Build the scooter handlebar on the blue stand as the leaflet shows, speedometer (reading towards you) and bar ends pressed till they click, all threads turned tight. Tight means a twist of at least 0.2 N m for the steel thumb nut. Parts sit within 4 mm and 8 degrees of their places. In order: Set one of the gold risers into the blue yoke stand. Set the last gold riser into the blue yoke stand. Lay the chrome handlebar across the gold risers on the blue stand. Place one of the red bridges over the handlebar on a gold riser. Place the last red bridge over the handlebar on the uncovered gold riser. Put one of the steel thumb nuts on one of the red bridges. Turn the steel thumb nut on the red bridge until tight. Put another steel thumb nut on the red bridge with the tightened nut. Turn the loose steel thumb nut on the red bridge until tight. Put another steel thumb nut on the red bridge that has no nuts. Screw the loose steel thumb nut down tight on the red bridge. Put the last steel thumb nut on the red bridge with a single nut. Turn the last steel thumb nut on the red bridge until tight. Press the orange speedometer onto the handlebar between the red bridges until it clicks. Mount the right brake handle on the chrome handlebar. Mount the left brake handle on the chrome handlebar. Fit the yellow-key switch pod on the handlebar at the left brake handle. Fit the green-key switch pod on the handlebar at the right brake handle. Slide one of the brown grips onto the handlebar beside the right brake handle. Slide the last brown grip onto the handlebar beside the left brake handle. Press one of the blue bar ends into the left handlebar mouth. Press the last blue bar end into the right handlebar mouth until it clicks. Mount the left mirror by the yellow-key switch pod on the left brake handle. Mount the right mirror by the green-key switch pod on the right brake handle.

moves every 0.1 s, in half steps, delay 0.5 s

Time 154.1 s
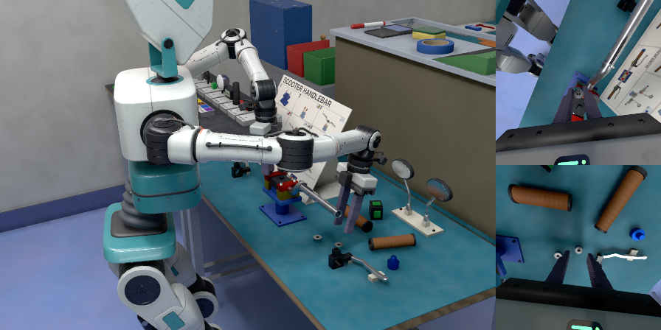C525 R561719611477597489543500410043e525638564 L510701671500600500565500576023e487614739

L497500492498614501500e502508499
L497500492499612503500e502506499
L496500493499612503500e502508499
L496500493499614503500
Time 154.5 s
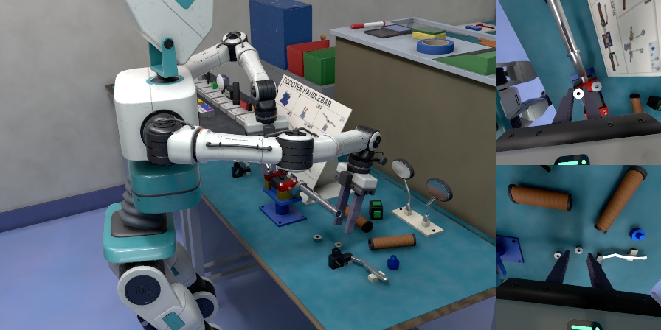C525 R561719611477597489543500410043e525638564 L510701671500600501600500501023e487617740

L494500494499614503500
L494500496501612502500
L494500496501612502500e502506499
L492500496501612504500
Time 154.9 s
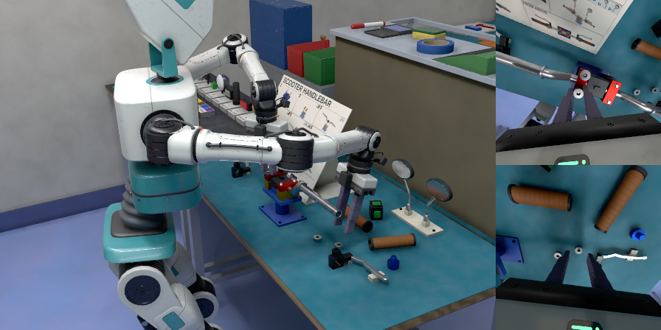C525 R561719611477597489543500410043e525638564 L511701671501600501566500425023e488618740

L493500498501612504511
L493500498501614502500
L494500500501606502500e501502497
L496500499501564502500
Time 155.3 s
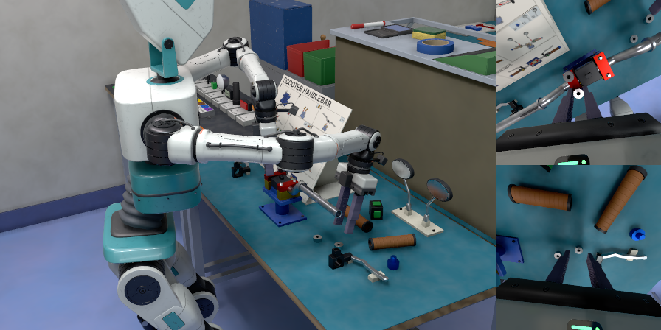C525 R561719610477597489543500410043e525638564 L511701670501600500486500401023e488621741

L500500500500522500500
hold
hold
hold
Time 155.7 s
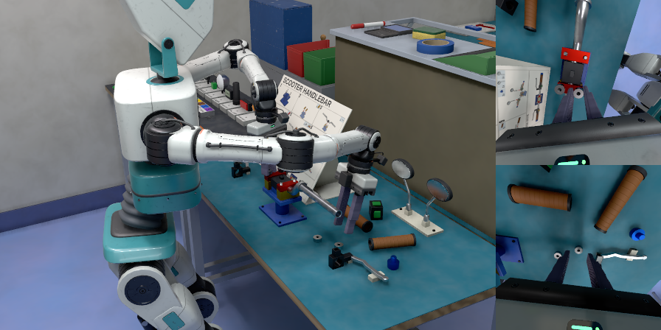C525 R561719610477597490543500410043e525638564 L511701670500600500422500437025e488623741

hold
L500500500502452499500
L499500498502404499500
L499500498500390500500
L498500501500388500500e498488501
L500500500499386498500
